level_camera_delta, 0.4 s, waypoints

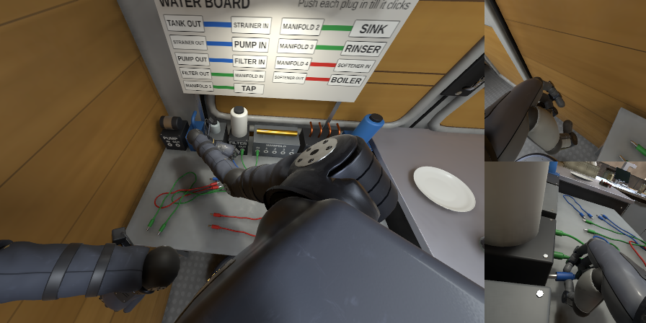R -45 662 520, 29 92 27, 91 -18 -37, 0, tips 9 35 106, 19 56 108, 6 45 63, -10 43 56, -22 42 51. L -311 540 11, -38 87 33, 65 -1 76, 14, tips 18 -26 106, 17 -67 107, 6 -44 75, -10 -40 66, -21 -39 60. Base. Head -49 54. Camera 702, 0 81 58, 100 0 0

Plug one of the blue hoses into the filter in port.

R503503505500499500499t506509496i503486489m500500500r500500500l501499501 L501500501500500500500t500500500i500500500m500501500r500500500l499500500 B500500500 E503500
